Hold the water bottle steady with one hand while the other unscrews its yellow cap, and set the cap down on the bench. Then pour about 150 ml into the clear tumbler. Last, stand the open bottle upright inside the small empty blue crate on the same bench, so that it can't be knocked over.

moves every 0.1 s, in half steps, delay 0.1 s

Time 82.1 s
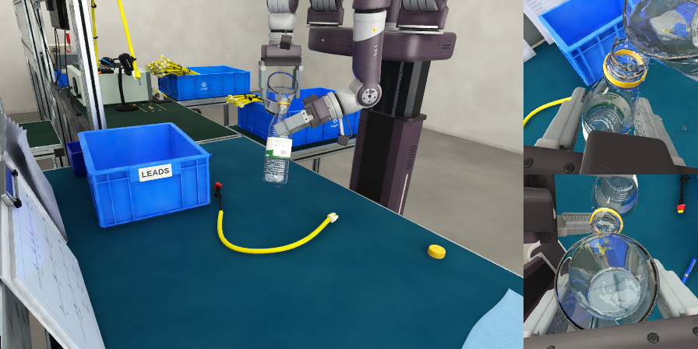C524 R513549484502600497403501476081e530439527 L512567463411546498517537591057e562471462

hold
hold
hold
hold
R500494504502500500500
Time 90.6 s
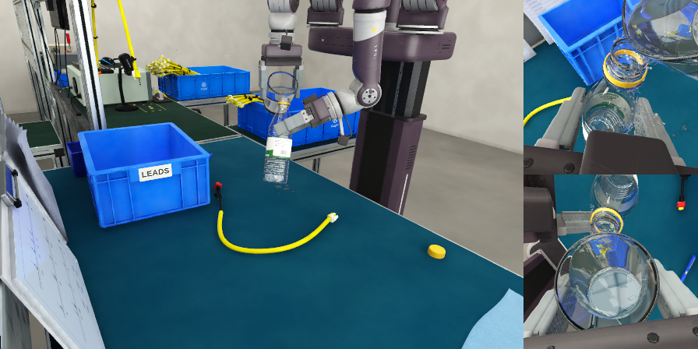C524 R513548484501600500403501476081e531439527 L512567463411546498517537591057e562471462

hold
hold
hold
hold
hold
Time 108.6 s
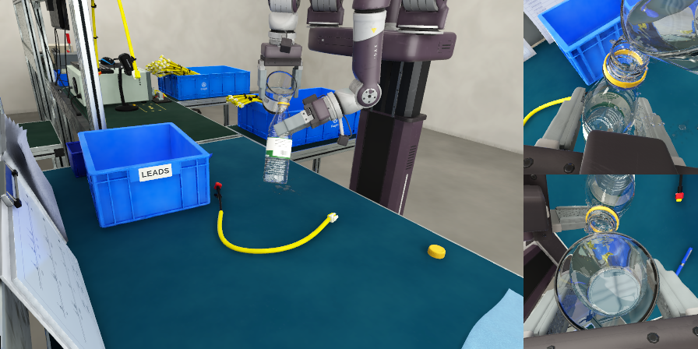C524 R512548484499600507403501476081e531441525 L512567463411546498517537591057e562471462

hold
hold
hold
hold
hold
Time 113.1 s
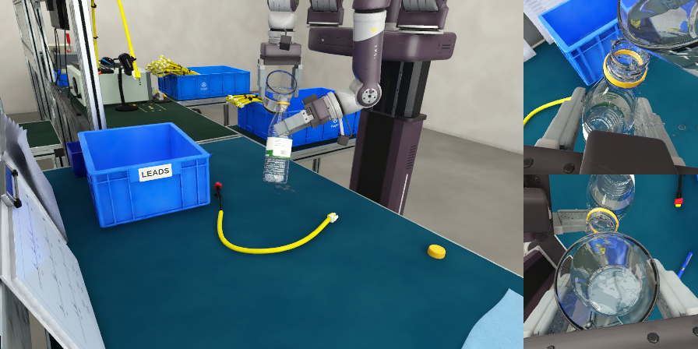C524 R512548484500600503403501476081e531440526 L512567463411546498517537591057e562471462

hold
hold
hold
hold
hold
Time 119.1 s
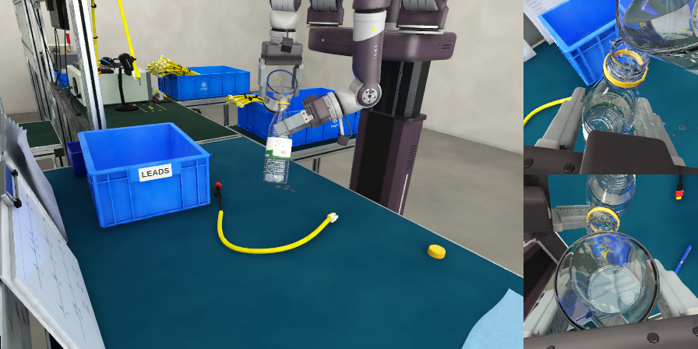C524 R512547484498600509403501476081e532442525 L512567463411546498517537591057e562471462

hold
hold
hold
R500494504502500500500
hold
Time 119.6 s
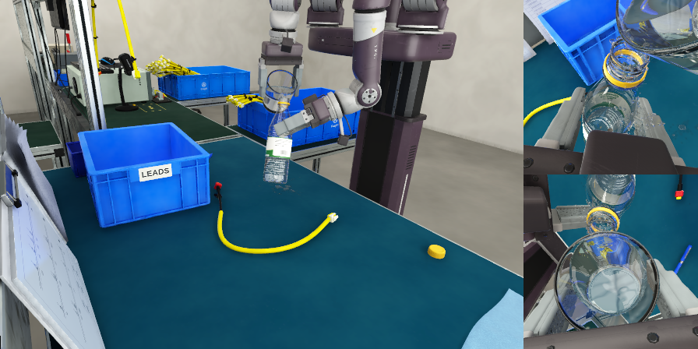C524 R512547484498600510403501476081e532442525 L512567463411546498517537591057e562471462

hold
hold
hold
hold
hold
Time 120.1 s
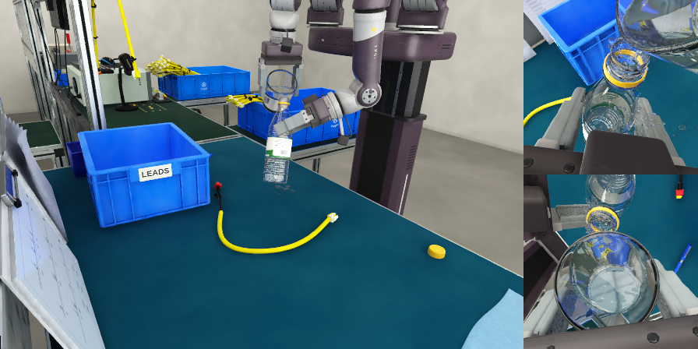C524 R512547484498599510403501476081e532442525 L512567463411546498517537591057e562471462

hold
hold
hold
hold
R502496504
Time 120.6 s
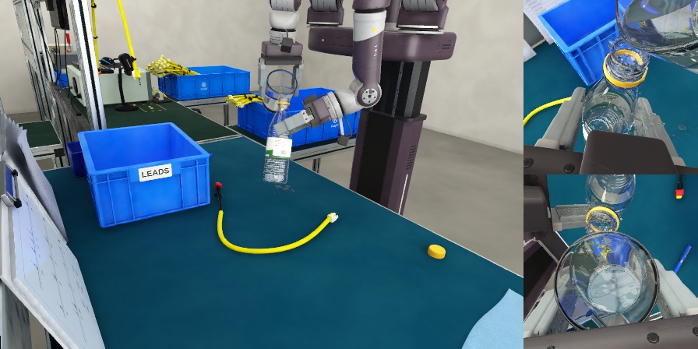C524 R512547484498599510403501476081e532442525 L512567463411546498517537591057e562471462

hold
hold
hold
hold
hold
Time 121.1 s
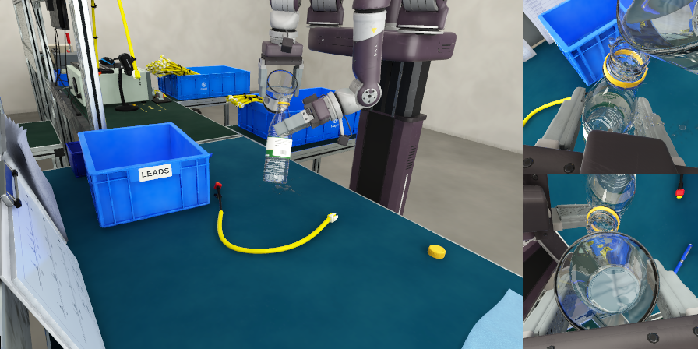C524 R512547484498599510403501476081e532442525 L512567463411546498517537591057e562471462

hold
hold
hold
hold
hold
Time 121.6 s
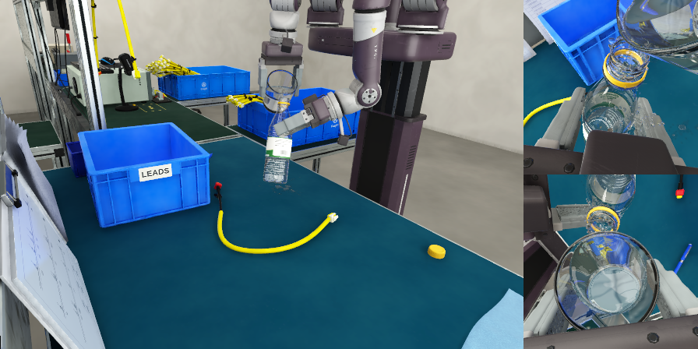C524 R512547484498599510403501476081e532442525 L512567463411546498517537591057e562471462

R502494502502500500500
hold
R500496504
hold
hold
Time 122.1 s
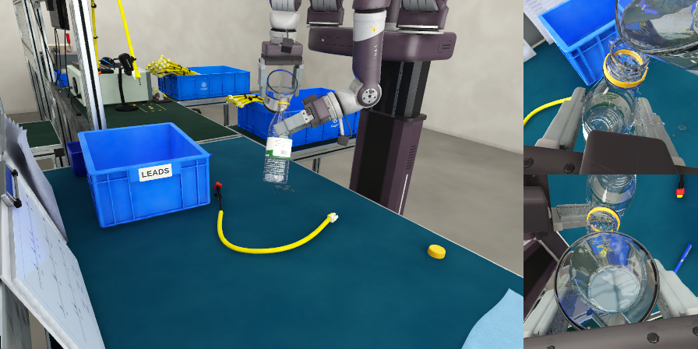C524 R512547484498599511403501476081e532442524 L512567463411546498517537591057e562471462

hold
R502496504500500502500
hold
hold
R500494502
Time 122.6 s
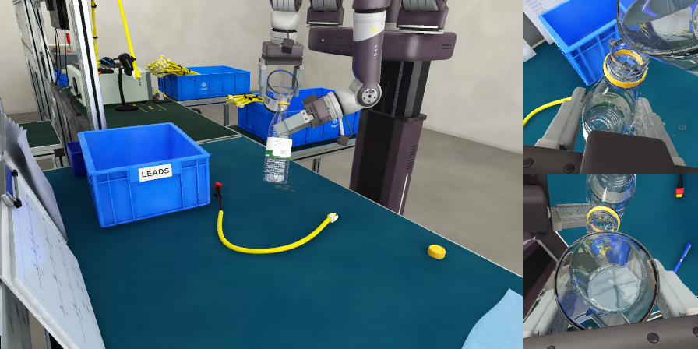C524 R512547484498599511403500476081e532442524 L512567463411546498517537591057e562471462

hold
hold
hold
hold
hold
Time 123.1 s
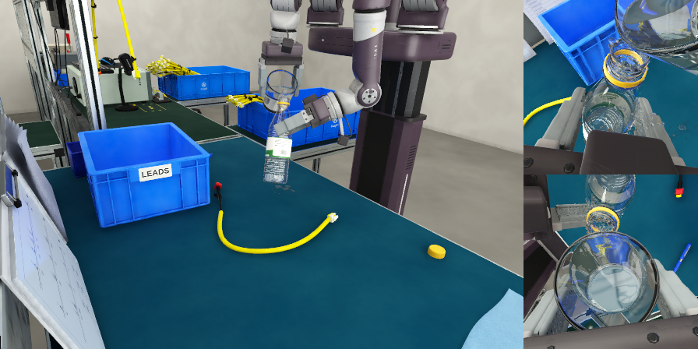C524 R512547484498599511403500476081e532442524 L512567463411546498517537591057e562471462

hold
hold
hold
hold
hold
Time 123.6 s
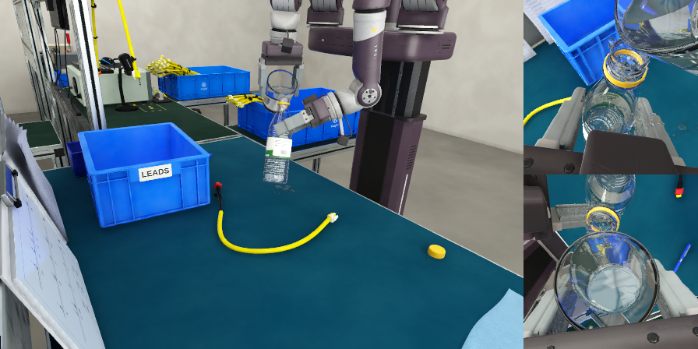C524 R512547484498599511403500476081e532442524 L512567463411546498517537591057e562471462

R502494504502500500500
hold
hold
hold
hold
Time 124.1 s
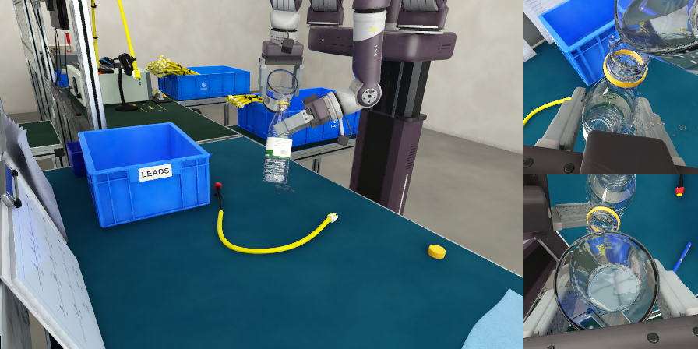C524 R512547484498599512403501476081e532442524 L512567463411546498517537591057e562471462

R500496504
hold
hold
hold
hold
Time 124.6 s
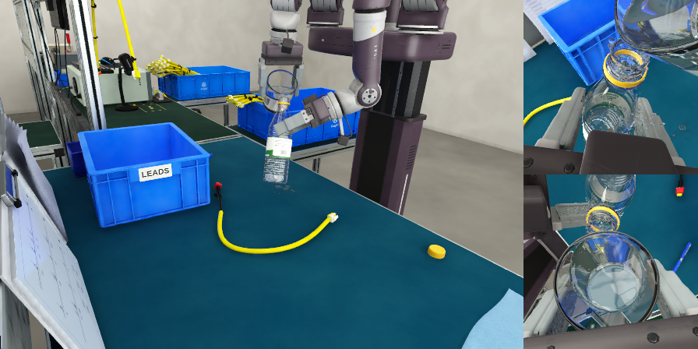C524 R512547484498599512403501476081e532442524 L512567463411546498517537591057e562471462

hold
hold
hold
hold
hold
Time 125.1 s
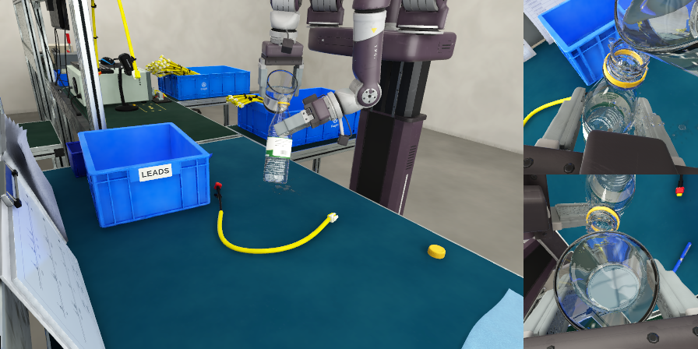C524 R512547484498599512403501476081e532442524 L512567463411546498517537591057e562471462

hold
hold
hold
hold
R502494504502500500500
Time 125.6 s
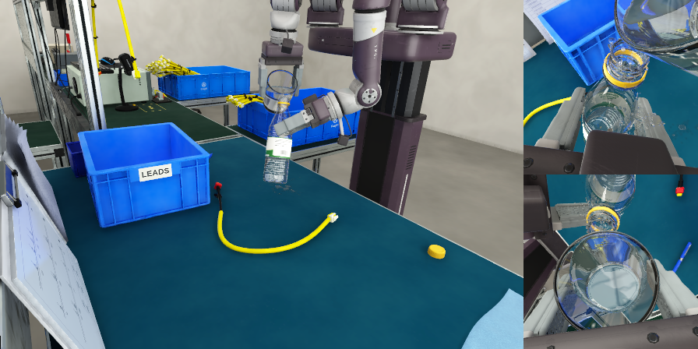C524 R512547484498599512403501476081e532442524 L512567463411546498517537591057e562471462

hold
hold
R500496502
hold
hold
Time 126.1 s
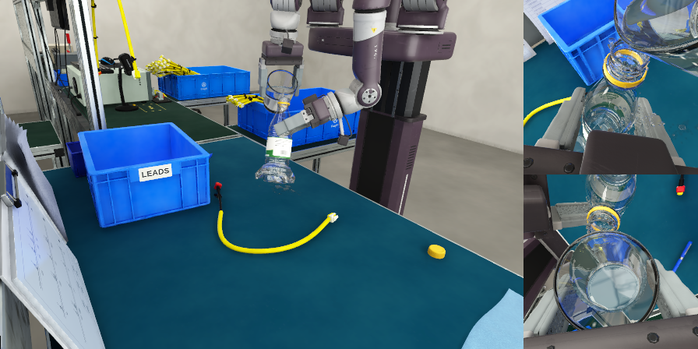C524 R512547484498599513403501476081e532443524 L512567463411546498517537591057e562471462

hold
hold
hold
hold
hold
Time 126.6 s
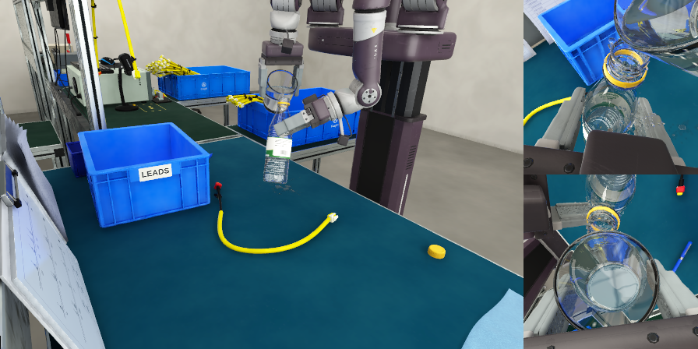C524 R512547484498599513403501476081e532443524 L512567463411546498517537591057e562471462

hold
R502494504
hold
R500494504
hold
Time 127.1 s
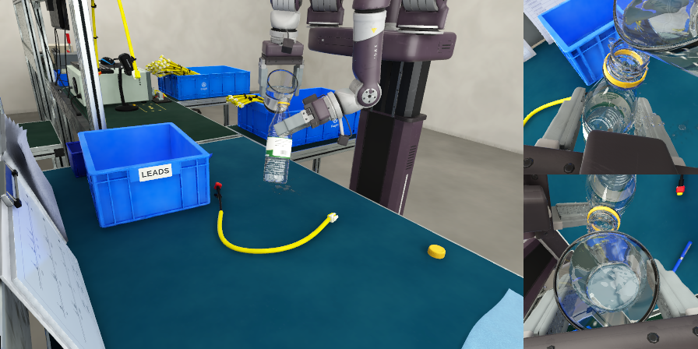C524 R513547484498599513403501476081e532443524 L512567463411546498517537591057e562471462

hold
hold
hold
R502496504502500502500
hold
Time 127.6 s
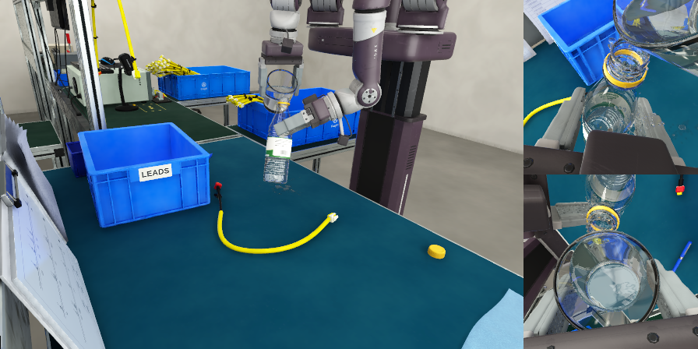C524 R512547484498599513403501476081e532443524 L512567463411546498517537591057e562471462

R502494502500500500500
hold
hold
R500496504
hold
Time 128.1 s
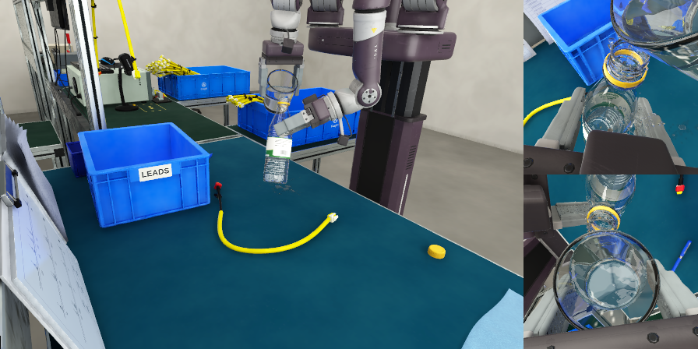C524 R512546484497599514403501476081e532443524 L512567463411546498517537591057e562471462

hold
hold
hold
hold
hold
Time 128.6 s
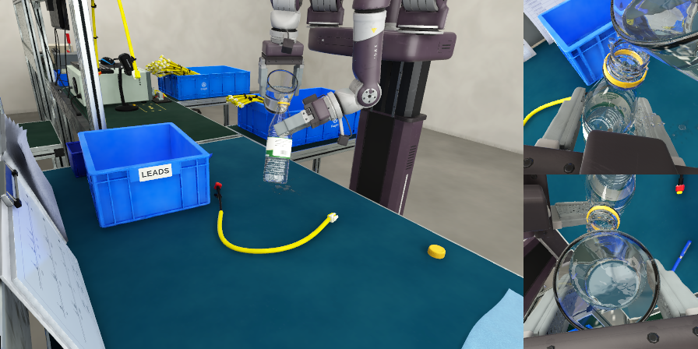C524 R512546484497599514403501476081e532443524 L512567463411546498517537591057e562471462

hold
hold
hold
hold
hold
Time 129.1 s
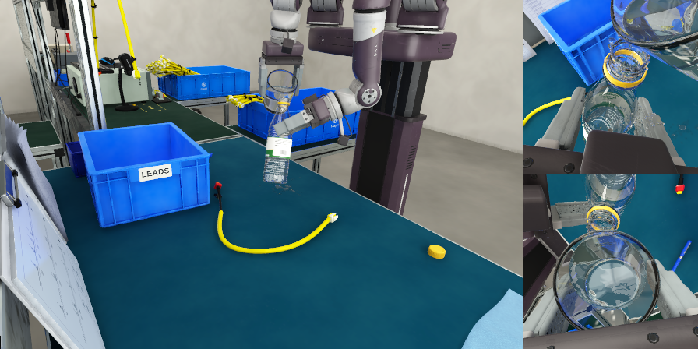C524 R512546484497599514403501476081e532443524 L512567463411546498517537591057e562471462

R500494504502500500500
hold
hold
R502496502
hold
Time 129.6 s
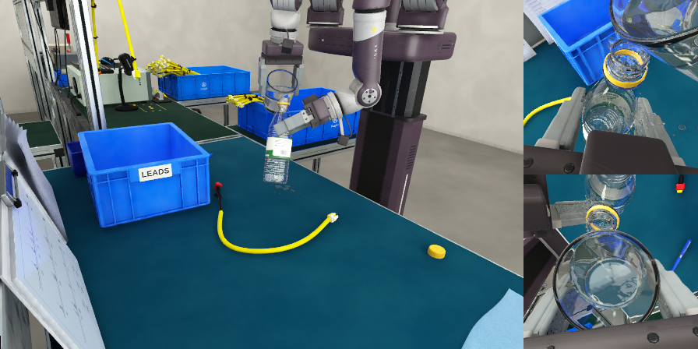C524 R512546484498599515403501476081e532443524 L512567463411546498517537591057e562471462

hold
hold
hold
hold
hold
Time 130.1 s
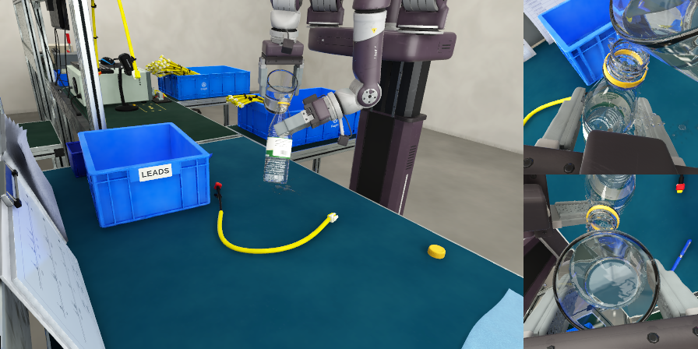C524 R512546484497599515403501476081e532443524 L512567463411546498517537591057e562471462

hold
hold
hold
hold
hold
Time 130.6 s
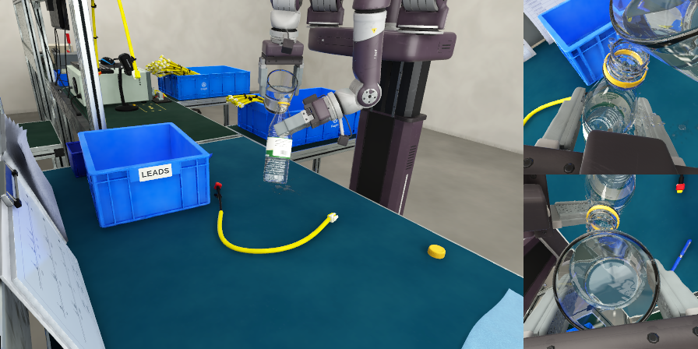C524 R512546484497599515403501476081e532443524 L512567463411546498517537591057e562471462

hold
R500496504500500502500
hold
hold
hold
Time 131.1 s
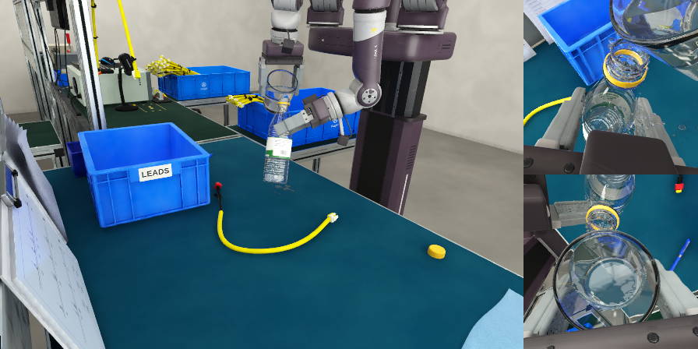C524 R512546484497599515403500476081e532443524 L512567463411546498517537591057e562471462

hold
hold
hold
hold
R502496504502500500500
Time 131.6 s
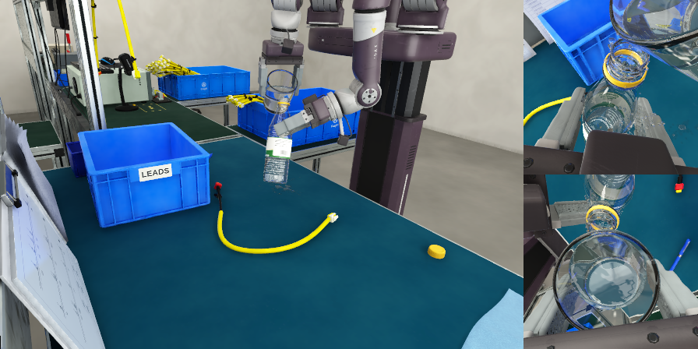C524 R512546484497599515403500476081e532443524 L512567463411546498517537591057e562471462

hold
hold
hold
hold
hold
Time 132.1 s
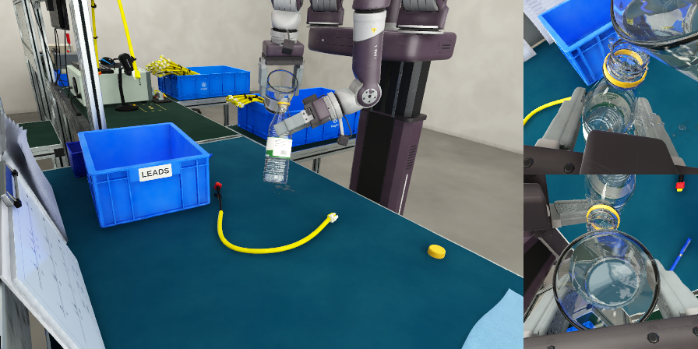C524 R512546485497599516403501476081e532443524 L512567463411546498517537591057e562471462

hold
hold
hold
hold
hold
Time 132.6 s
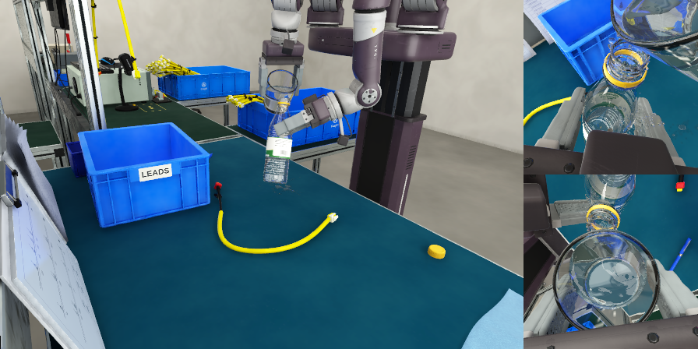C524 R512546485497599516403501476081e532443524 L512567463411546498517537591057e562471462

hold
hold
R502494504498500500500
R504496506494500498500
R506498510490500498500
